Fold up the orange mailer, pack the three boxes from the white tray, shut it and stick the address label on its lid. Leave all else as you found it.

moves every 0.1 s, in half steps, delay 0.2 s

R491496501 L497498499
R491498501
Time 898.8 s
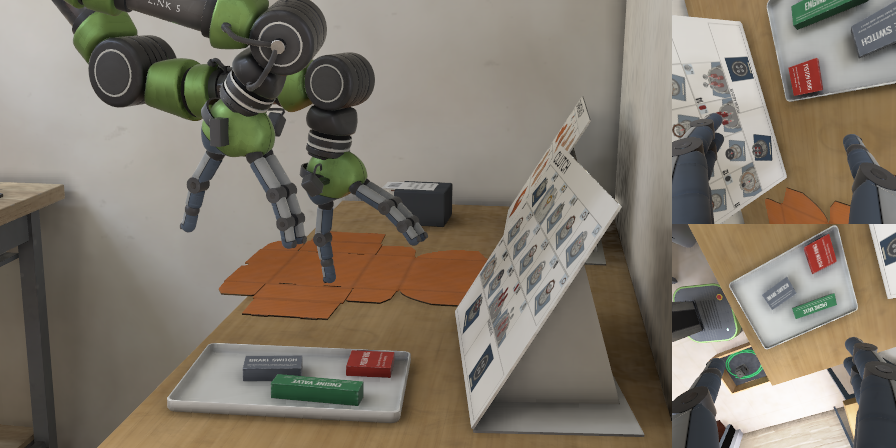C514 R473571532500600500588500453126t500425646i512574647m488574647e410480536 L513590572542588478422548541126t500575645i512426647m488426647e426531617

R493502500499500498500
R496508498499498496500
R501518494498498494500
R505526492498496489500
R506536491497496488500e477574501
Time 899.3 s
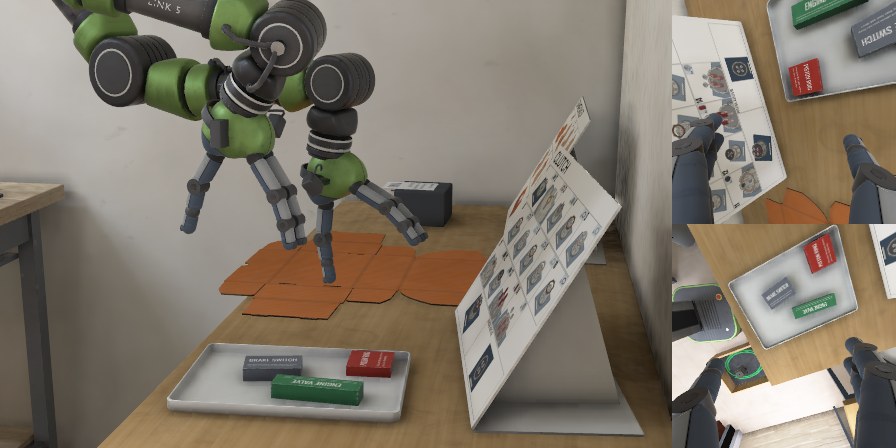C514 R474572532501600500589499454126t500425646i512574647m488574647e409483536 L513590571542588478422548541126t500575645i512426647m488426647e426531617

R506542491495496484500e477570501
R505548490495496482500e469586504
R501552487493494478500e462596503
R497552488492492477500e454600503
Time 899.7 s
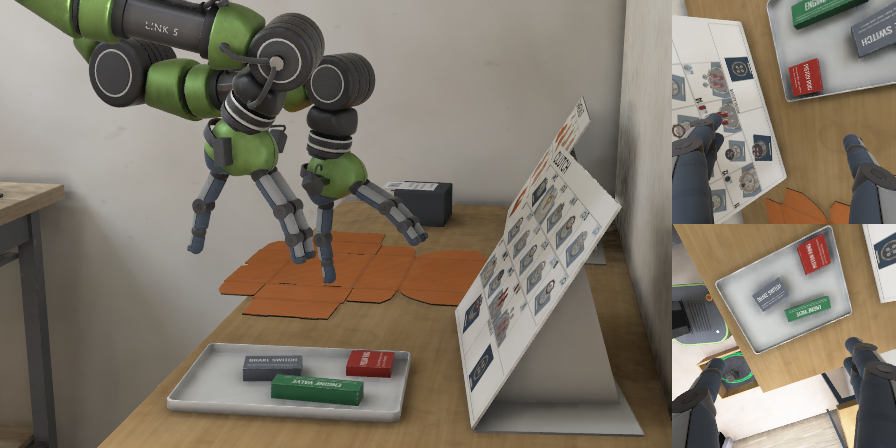C514 R476578531507600498589493456126t500425646i512574647m488574647e405496537 L513590571542588478422548541126t500575645i512426647m488426647e426531617

R491552487492492477500
R485550488491492475500
R480546487490492473500
R472540490490492473500
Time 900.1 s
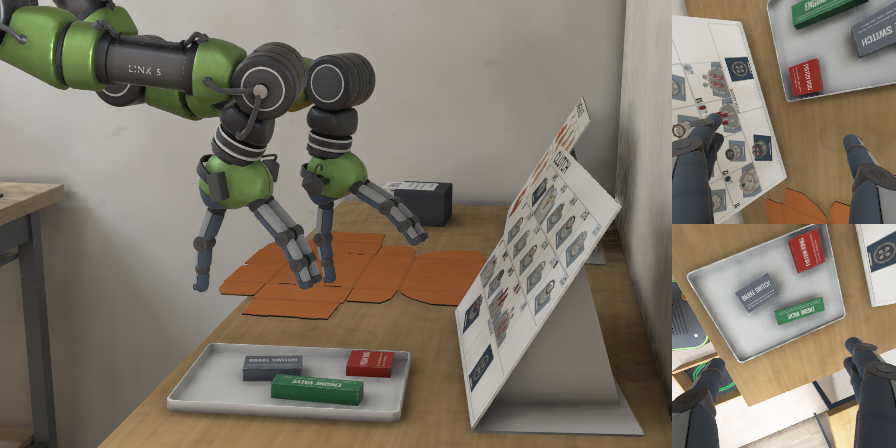C514 R477586529518598495589482459126t500425646i512574647m488574647e399509538 L513590571542588477422548541126t500575645i512426647m488426647e426531617

R463532491490492473500
R454526492490492473500
R448518493490492473500
R443510494489494476500
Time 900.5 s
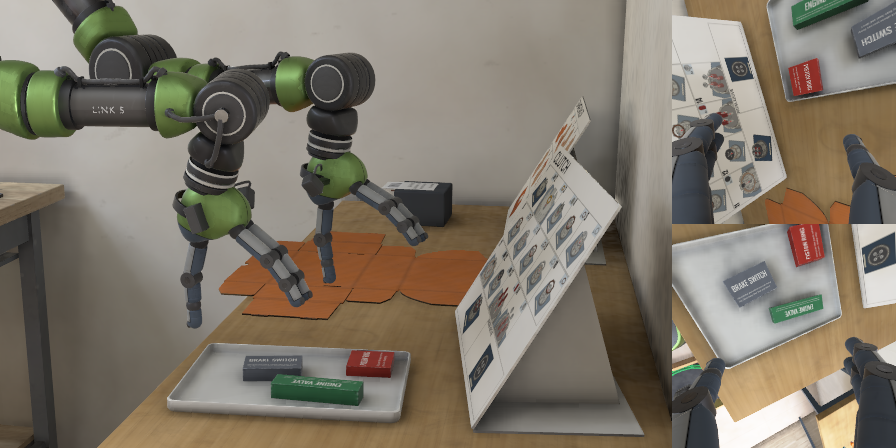C514 R474594527533594491587466465126t500425646i512574647m488574647e385526539 L513590571542588477422548541126t500575645i512426647m488426647e426531617

R440502496490494478500
R438496497490494480500
R440490499491494482500
R442486499491496482500
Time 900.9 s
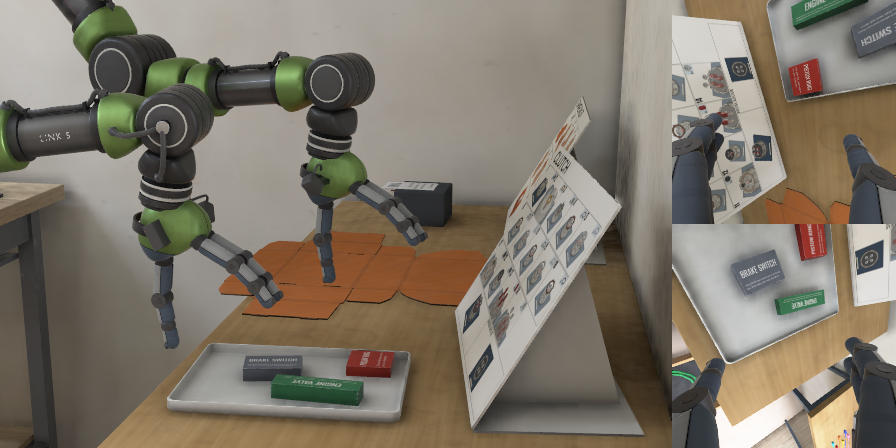C514 R464596526547587487582451471126t500425646i512574647m488574647e365543542 L513590571542588478422548541126t500575645i512426647m488426647e427530617

R448484500493496485500
R455486501494496487500
R464488500495498492500
R473490499496498493500
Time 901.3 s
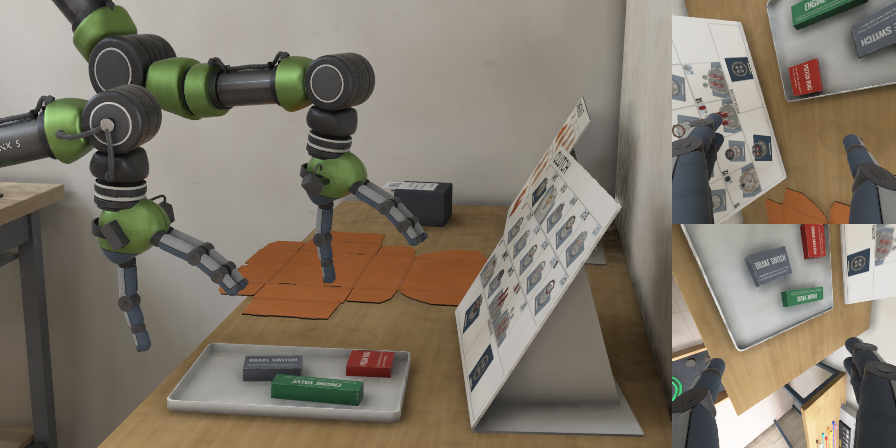C514 R456594525556581484578442476126t500425646i512574647m488574647e352549544 L513590571542588478422548541126t500575645i512426647m488426647e427530617

R483492499
hold
hold
hold
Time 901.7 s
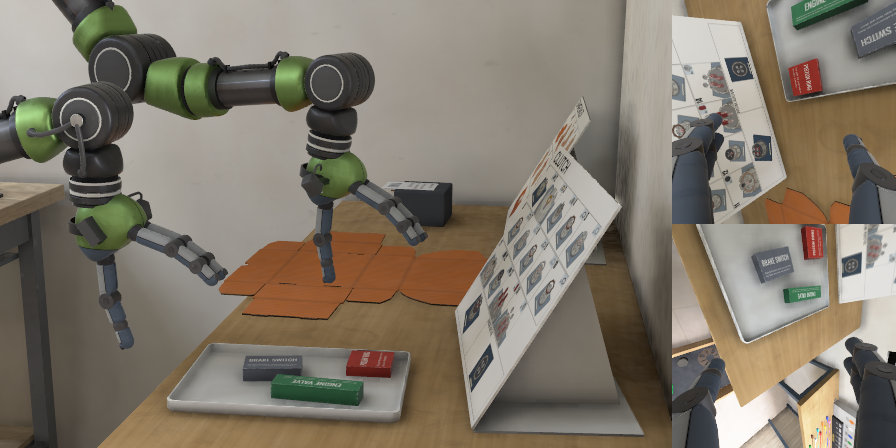C514 R452592525559579483576439478126t500425646i512574647m488574647e347551545 L513590571542588478422548541126t500575645i512426647m488426647e427530617

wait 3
R496498501
hold
hold
R497498502
hold
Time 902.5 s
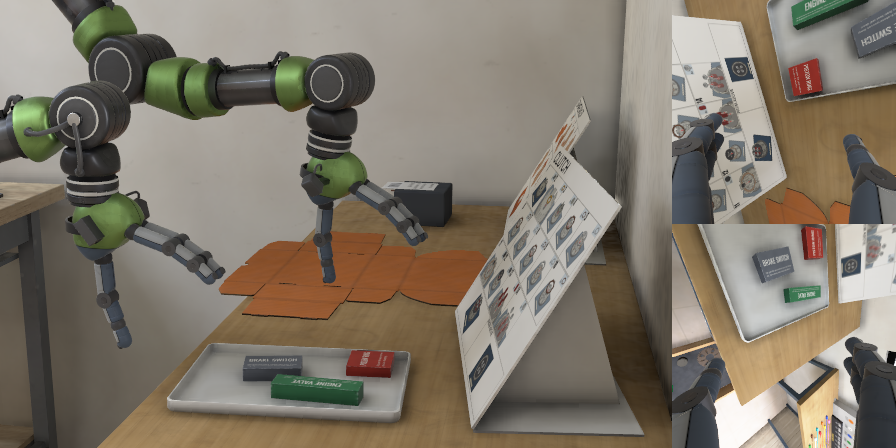C514 R451592525559579483576439478126t500425646i512574647m488574647e347551545 L513590571542588478422548541126t500575645i512426647m488426647e427530617

hold
Rt500502500i500498500m500498500 L482500528497504495500t500497500i500503500m500503500
Rt500511500i500489500m500489500 L467504560493510490500t500489500i500511500m500511500
Rt500512500i500488500m500488500 L448508596492516484500t500488500i500512500m500512500
Rt500511499i500489499m500489499 L436506615490520480500t500489500i500511500m500511500
Rt500510499i500490499m500490499 L430506627491522482500t500489500i500511500m500511500
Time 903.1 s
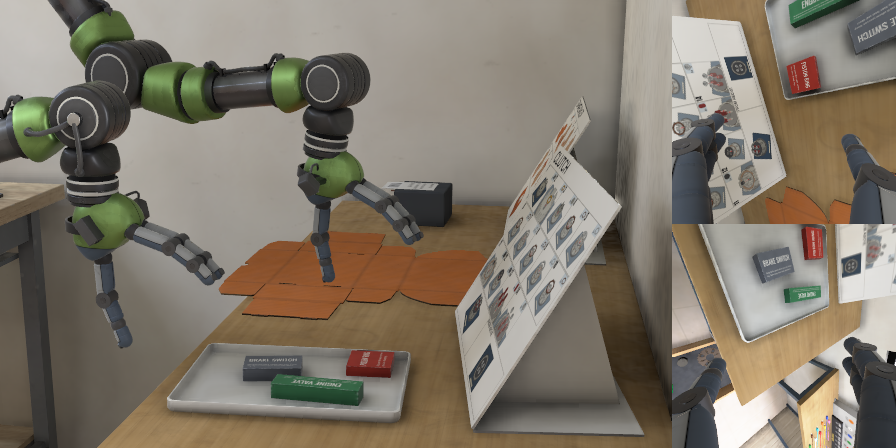C514 R451592525559579483576439478118t500431646i512567647m488567647e347551545 L511590576544586474425551543118t500569646i512433647m488433647e419538624

Rt500511500i500489500m500489500 L430506627491520487500t500489500i500511500m500511500
Rt500512500i500488500m500488500 L435506613493518490500t500489500i500511500m500511500
Rt500513500i500487500m500487500 L447504594496516493500t500489500i500511500m500511500
Rt500507500i500495500m500495500 L464502562t500489500i500511500m500511500
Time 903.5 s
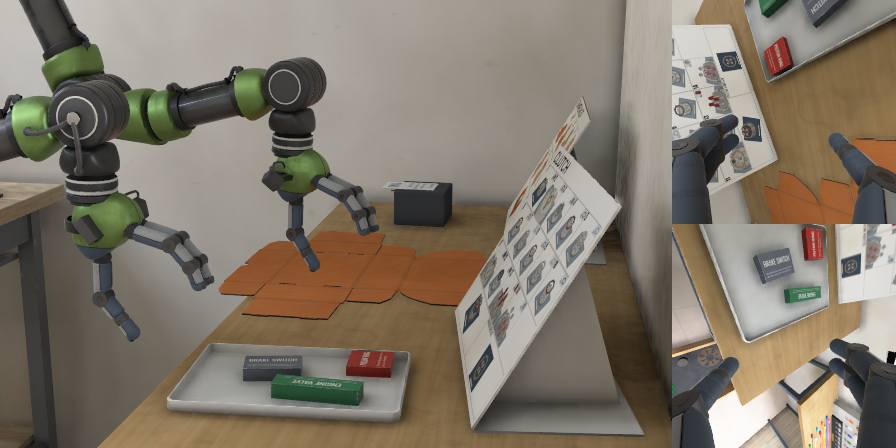C514 R451592526559579483576439478095t500443645i512556646m488556646e347551545 L501591594548580465435559547095t500557646i512445647m488445647e405548635

Rt500507500i500495500m500495500 Lt500497500i500502500m500502500
Rt500503500i500497500m500497500 Lt500489499i500508499m500508499
Rt500506500i500495500m500495500 Lt500499500i500501500m500501500
Rt500515498i500488499m500488499 Lt500490499i500508500m500508500
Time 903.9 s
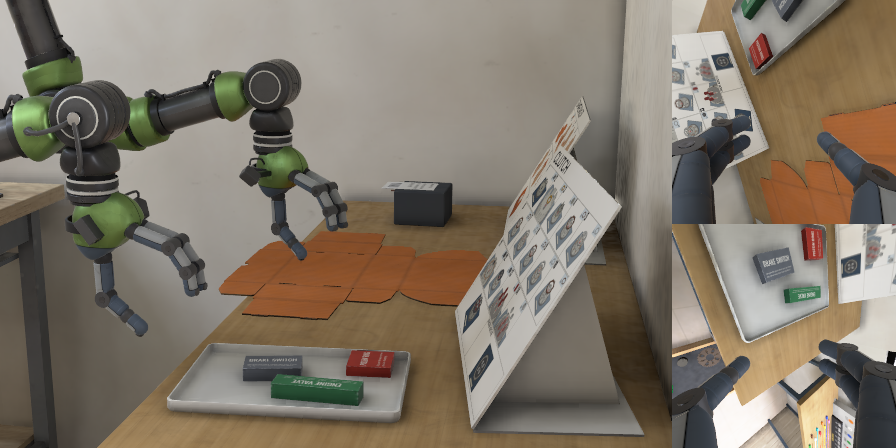C514 R451592526559579483576439478073t500455645i512545647m488545647e347551545 L494592607548578460440562550072t500545646i512456647m488456647e395552641

Rt500503500i500498500m500498500 Lt500501500i500501500m500501500
Rt500497500
Rt500493501 Li500498500m500498500
L496496501
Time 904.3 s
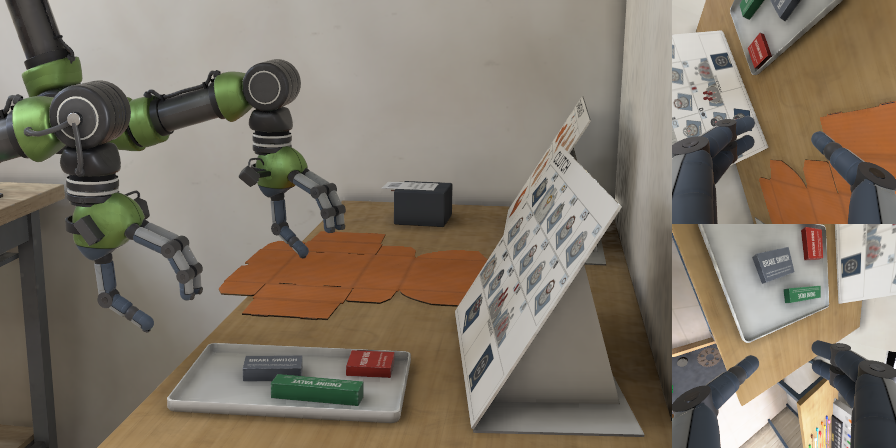C514 R451592526559579483576439478057t500464645i512538646m488538646e347551545 L494592607548578460440562550061t500539645i512461647m488461647e395552641

hold
hold
hold
hold
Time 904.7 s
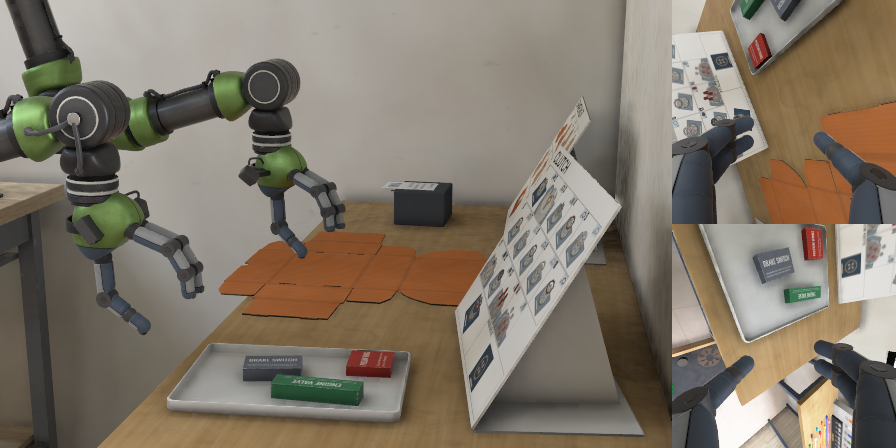C514 R451592526559579483576439478065t500458646i512541646m488541646e347551545 L494591607548578460440562550065t500542645i512459647m488459647e395552641

B501505503
B502514507
B504526512
B506536517
B507544522
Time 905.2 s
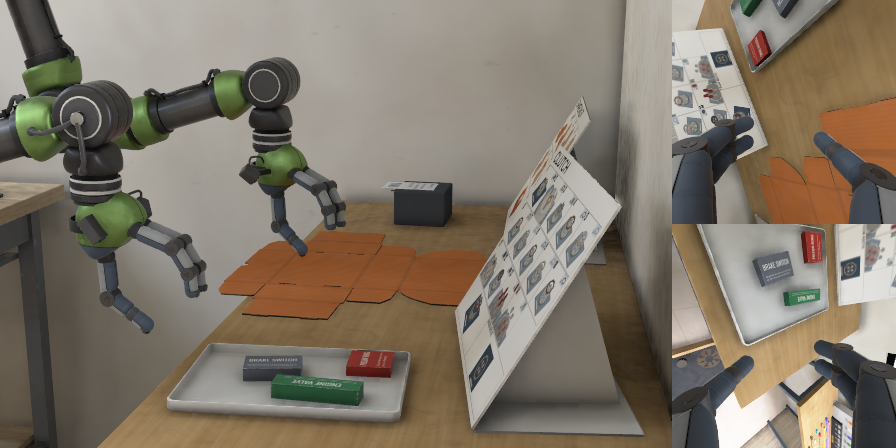C514 R453592528559579484576439479065t500458646i512541646m488541646e349551547 L495591609548578461440562550065t500542645i512459647m488459647e396552643

B508551526
B508557529
B509561531
L496498501 B509563532
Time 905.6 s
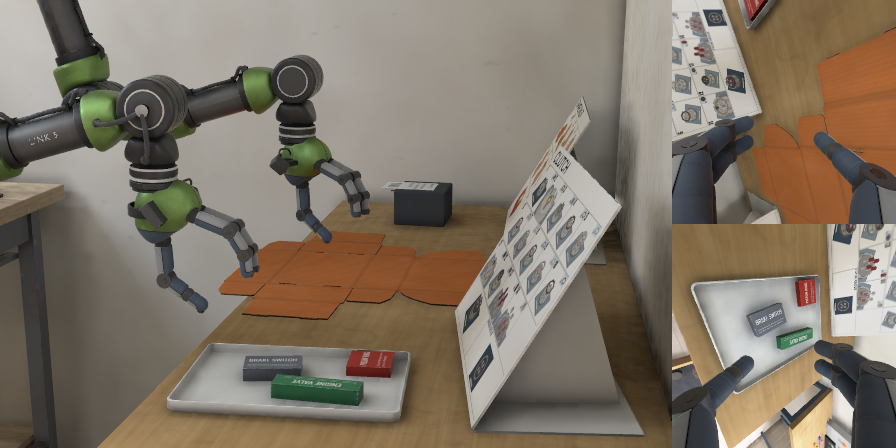C514 R468592550560579487577439484065t500458646i512541646m488541646e363551563 L505592634550578464437562546065t500542645i512459647m488459647e404552662

B509563532
B508562531
B508558529
B508553526
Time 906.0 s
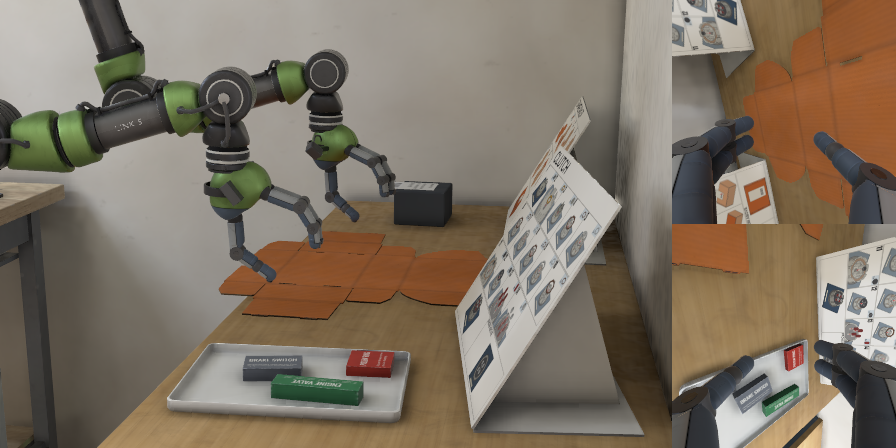C514 R490592589561579493579439492065t500458646i512541646m488541646e387551594 L519592677554578469432562539065t500542645i512459647m488459647e416552697

B507546523
R496498493502500499500 B506538519
B504528515
R496498493 B503517509
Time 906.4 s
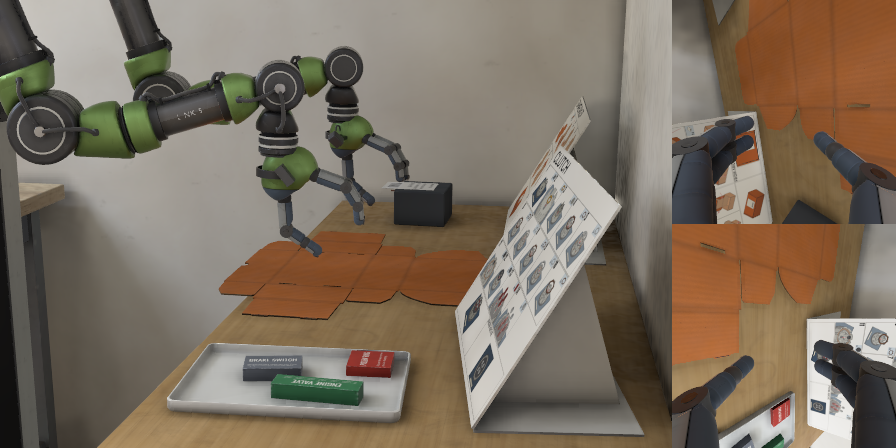C514 R504592620561579498579439498065t500458646i512541646m488541646e399551615 L526592709556578473429562534065t500542645i512459647m488459647e421552719

B501507504
hold
hold
hold
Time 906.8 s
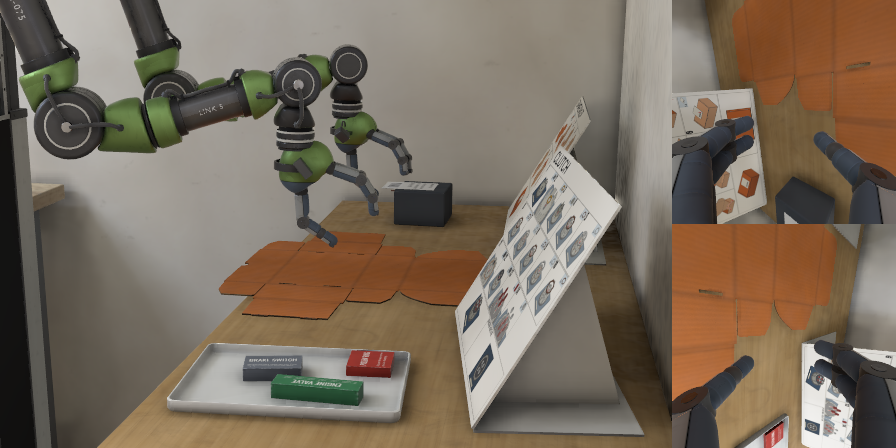C514 R507592628561579499579439499065t500458646i512541646m488541646e401551619 L527592718556578474429562533065t500542645i512459647m488459647e422552724

hold
hold
hold
hold
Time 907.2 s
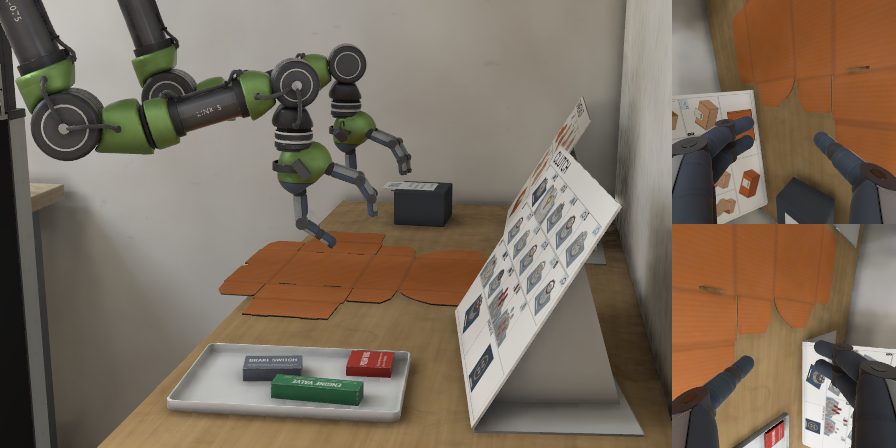C514 R507592628562579500579438499065t500458646i512541646m488541646e402551619 L527591717557578475429562533065t500542645i512459647m488459647e422552724

hold
hold
hold
hold
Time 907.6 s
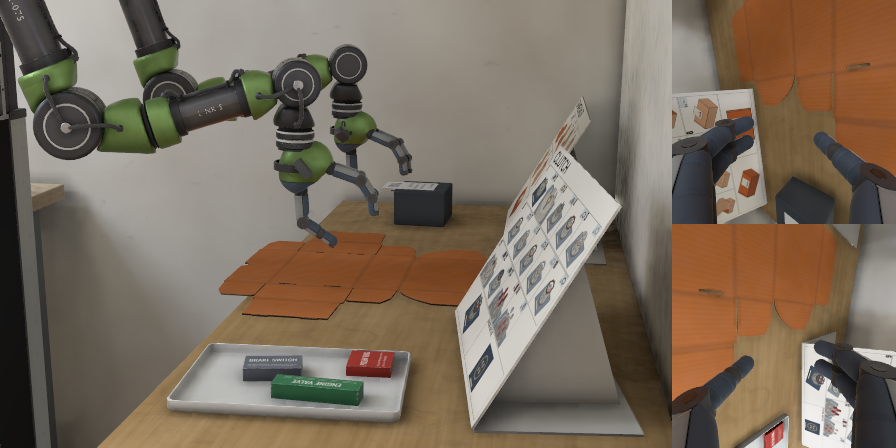C514 R507592628561579500579439499065t500458646i512541646m488541646e402551619 L527592718557578474429562533065t500542645i512459647m488459647e422552725

hold
R513532494 L513532498
R527564490 L528566496
R540592484 L541592493
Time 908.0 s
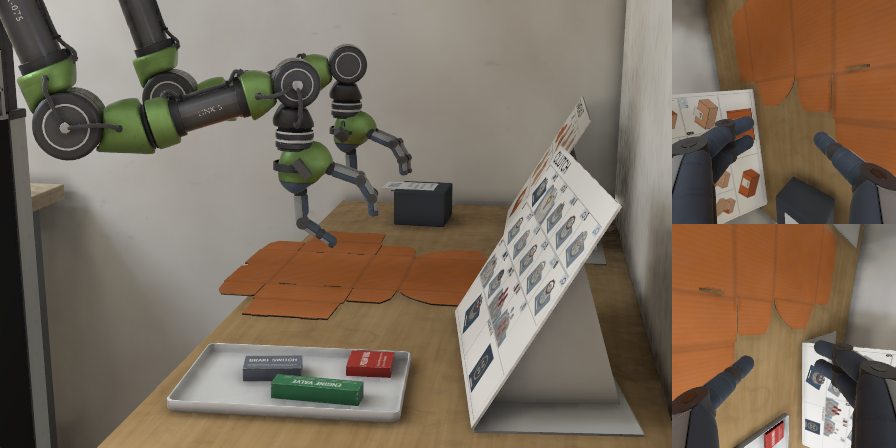C514 R507592628561579500579439499065t500458646i512541646m488541646e402551619 L527592718557578474429562533065t500542645i512459647m488459647e422552725

R542594484 L542596492
R528566489 L530568495
R513534494 L514536496
L502508499500500500500
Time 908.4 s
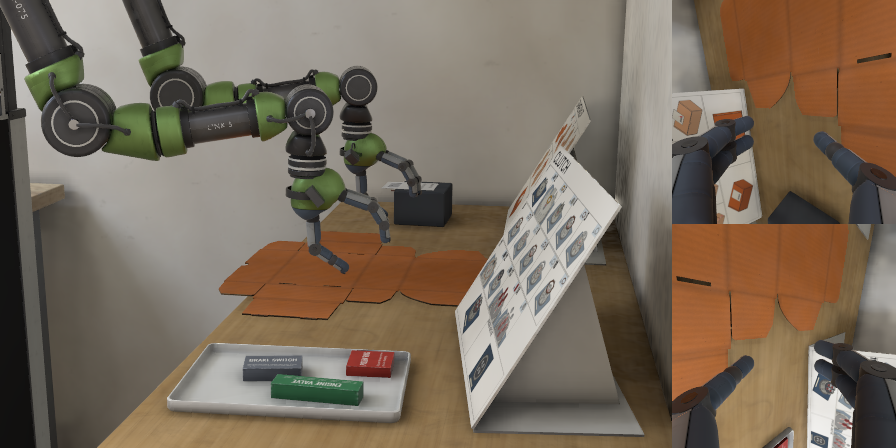C514 R514606626561579500579439499065t500458646i512541646m488541646e408548619 L534606717556579474429562533065t500542645i512459647m488459647e429550724

R494500499
hold
hold
hold
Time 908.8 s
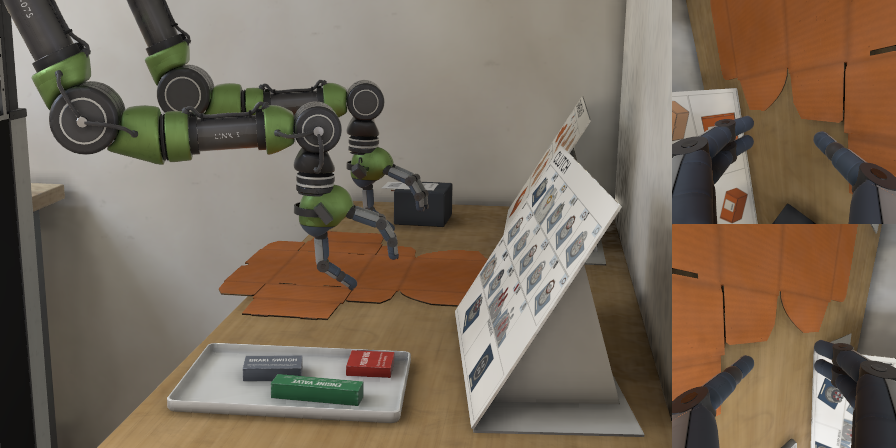C514 R515609625562579500579438499065t500458646i512541646m488541646e408548619 L535609717556579474429562533065t500542645i512459647m488459647e429549724

hold
R501500497 L499500498
hold
R499498498
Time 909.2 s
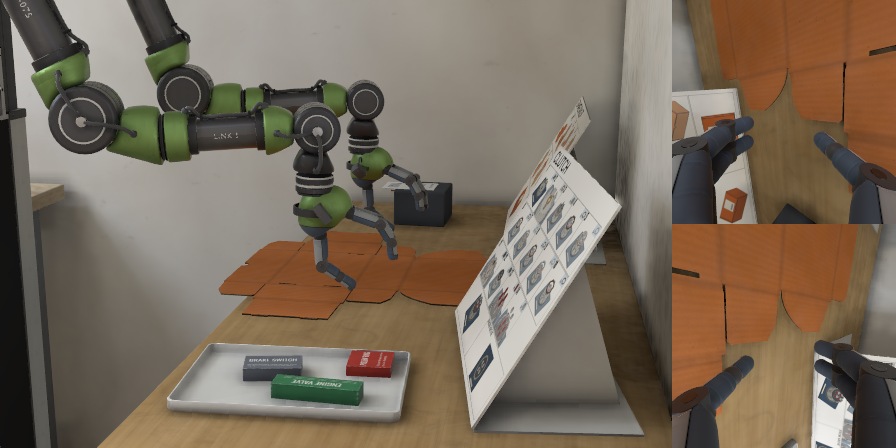C514 R515609625561579500579439499065t500458646i512541646m488541646e408548619 L535609717556579474428562533065t500542645i512459647m488459647e429549724

hold
hold
hold
hold
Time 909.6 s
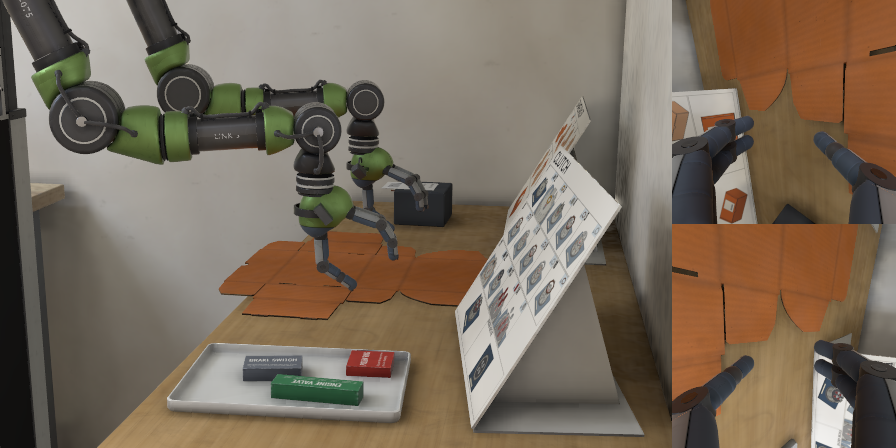C514 R515609625561579500579439499065t500458646i512541646m488541646e408548619 L535609717556579474429562533065t500542645i512459647m488459647e429549724

R498502501 L498502501
R497514502 L498514501
R497526502 L498526501
R497530499 L497530499
R497528499 L497526499
R499522498 L497520499
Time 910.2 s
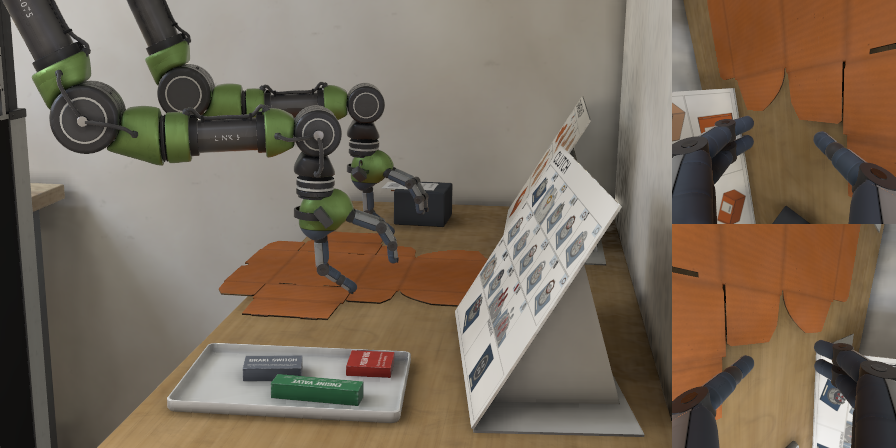C514 R515611626561579500579439499065t500458646i512541646m488541646e408548619 L535611717556579474428562533065t500542645i512459647m488459647e430549724

R497516499 L497516499
hold
R497504499 Lt500501500
hold
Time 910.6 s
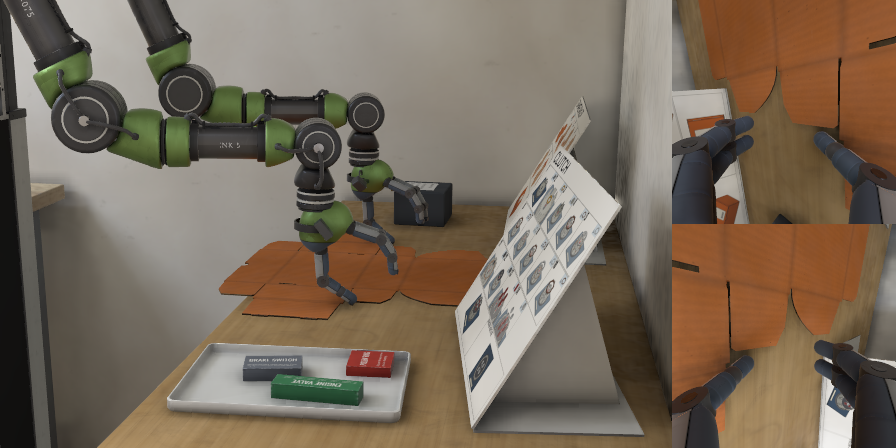C514 R515615626561579500579439499065t500458646i512541646m488541646e409548619 L535615717556579474428562533065t500541645i512459647m488459647e430549724

Rt500498500 Lt500503500
Rt500497500
Lt500504501
R495500503t500496500 L495502496
R489500512 L486500493t500505501
R481500515t500496500 L475500490
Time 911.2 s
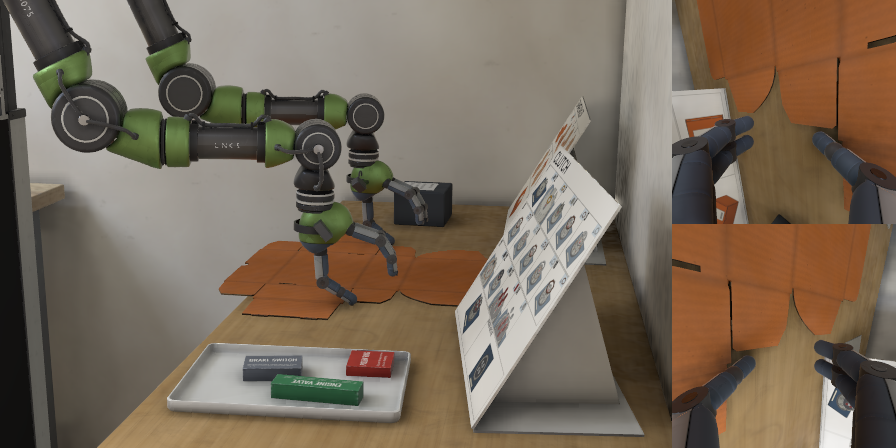C514 R515616626561579500579439499064t500460645i512541646m488541646e409548619 L535616717556579474428562533063t500540645i512459647m488459647e430549724

R473500513t500496500 L467500493
R463500502t500495500 L460502493t500506500
R454500492 L454502487
R448500479t500495501 L447502477
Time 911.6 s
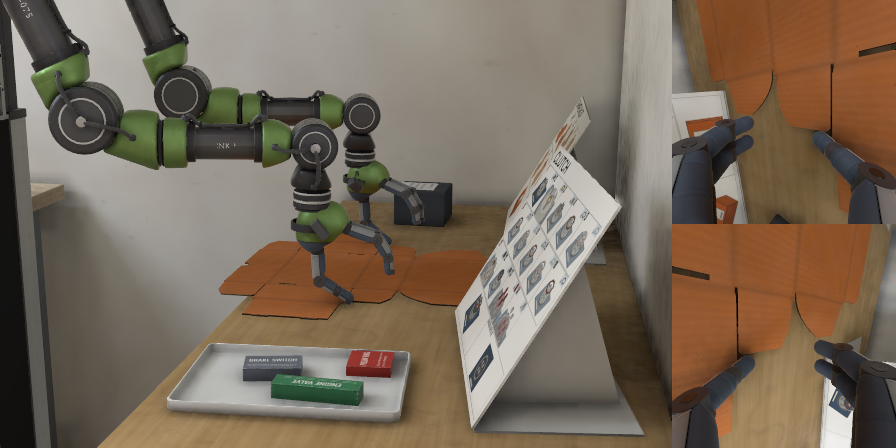C514 R512615627561579499579439499064t500459645i512541646m488541646e406549619 L532615716556579475429562533064t500540646i512459647m488459647e426551724

R442500466 L441502464t500506500
R443502456 L440502455t500507500
R447502451 L444502451
R458502458t500496500 L457502459
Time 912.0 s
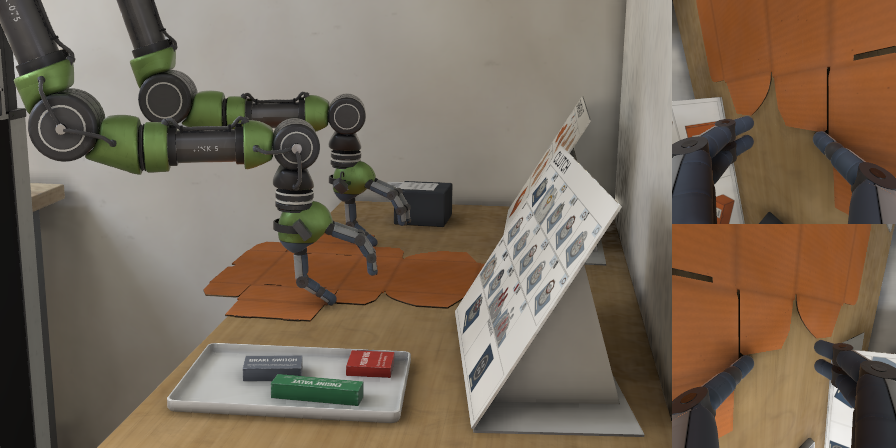C514 R505615624562579500579438499066t500458646i512541646m488541646e397552618 L524615712556579475429562533065t500541646i512459647m488459647e418553723

R473502472 L473504472
hold
L494504494
hold
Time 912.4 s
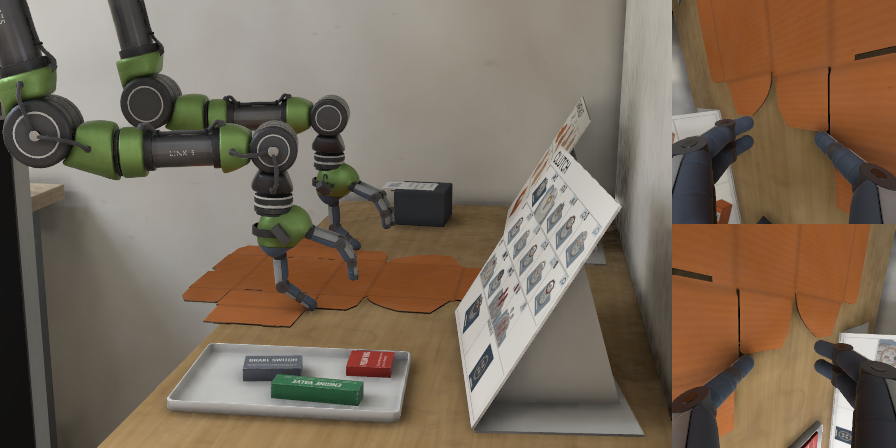C514 R498615618562579500579438499065t500458646i512541646m488541646e392553617 L518615706556579475429562533066t500542646i512459647m488459647e413554723

hold
R502484499 L501484494t500515499i500491500m500491500
R504468499499498498500 L506468494497502499500t500525498i500483500m500483500
R495464515495490496500t500497499 L507460496493512497500t500527497
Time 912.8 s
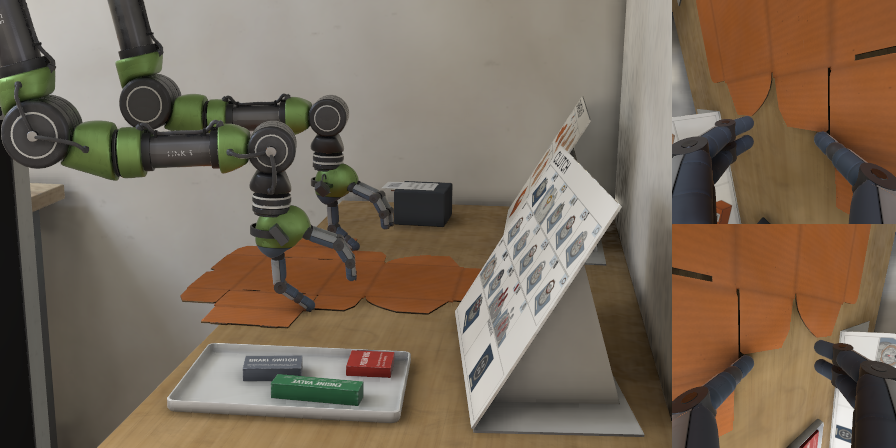C514 R498615618562579500579438499066t500458646i512541646m488541646e392553617 L518615706556579475429562533066t500542646i512459647m488459647e413554722

R479476533491480494500t500502499 L507466500488526496500t500520497
R465490549489474490500t500503500 L504476502484538494500t500509498
R459496555488472489500 L504482502483542492500t500497501
R460498557487472487500 L502486503483544492500t500490502
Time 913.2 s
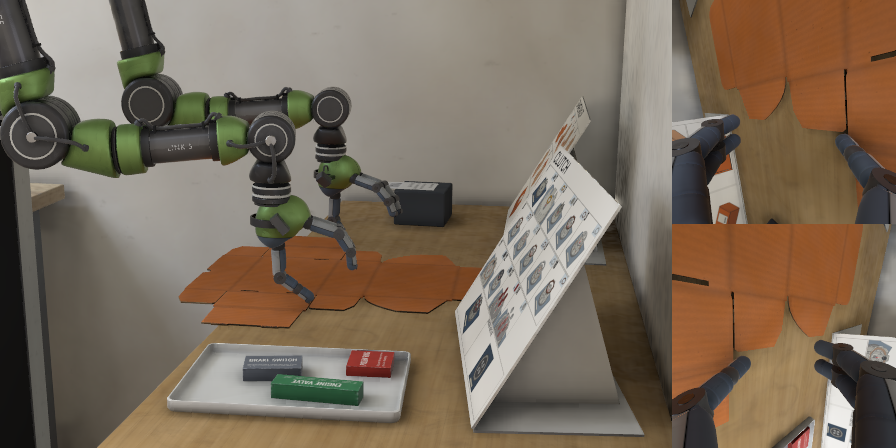C514 R497611621563578501578437506068t500455645i512541646m488541646e388554617 L519610705554577467432564536109t500570643i512443647m488443647e414554723

R460500557485472488500t500501500 L502488503485544491500t500489503
R462500556486472490500 L499492503486544490500
R460500557486472490500 L499494503486544490500t500496501
R462498556488470489500 L498494504485544488500
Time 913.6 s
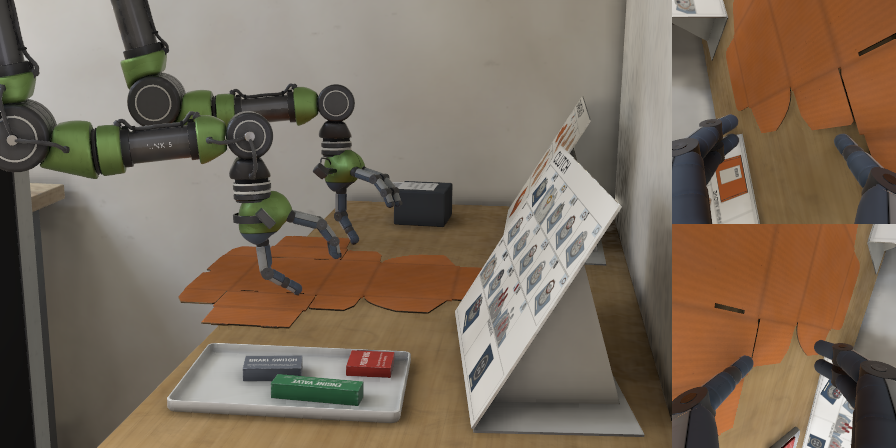C514 R491610630567574506571433523066t500457646i512541646m488541646e380555617 L519608705547570447446571545102t500561645i512443647m488443647e417553725

R459500555486470490500 L497496507485544488500
R460500557486470490500 L496496505487544487500
R460500557486472490500 L497496507486542485500
R460500557485472488500 L499496506486542485500
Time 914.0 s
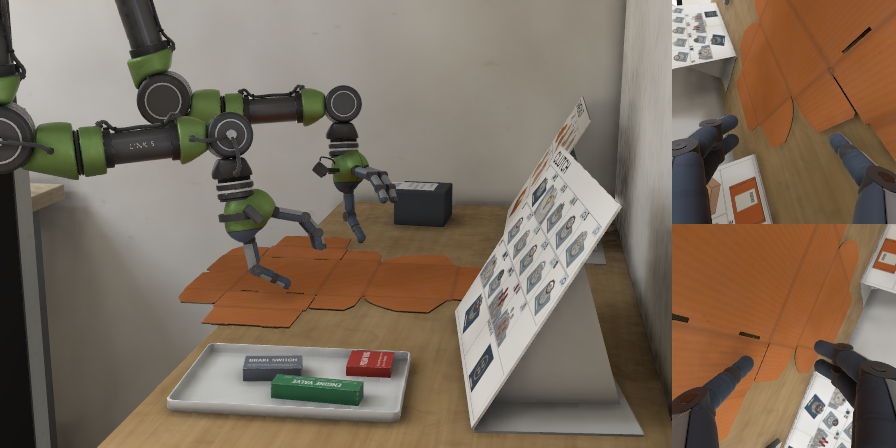C514 R486610639570571511563432538066t500458645i512541646m488541646e374555617 L519607706537564432461577550099t500559646i512443647m488443647e419552726

R460500557486472490500 L497498507485542484500
R459502558486472490500 L499496506485542484500
R460502559486472490500 L497496507484540482500
R459502558486472490500 L498496508484540482500
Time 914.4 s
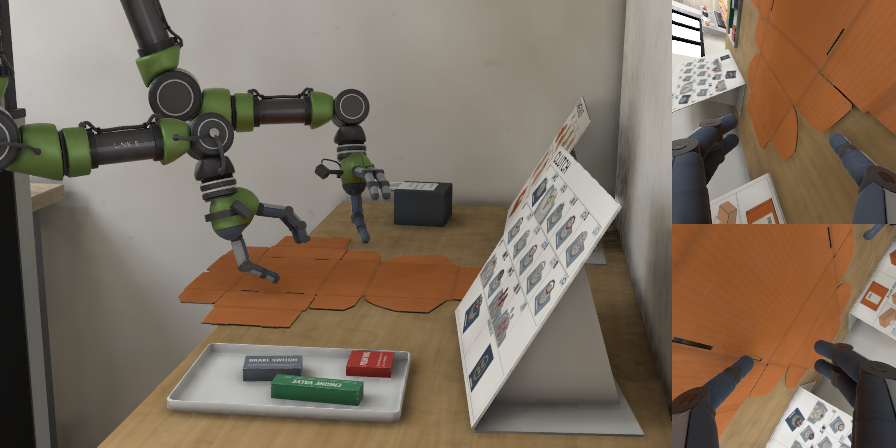C514 R479611650572567517550433554066t500458645i512541646m488541646e368555614 L519606707522553418483584551099t500559646i512443647m488443647e426551729

R459502558486472490500 L497496509484540482500
R459502558486472490500 L498496508484540482500
R459502558486472490500 L498498508482540480500
R457502559486472490500 L498500508482538480500
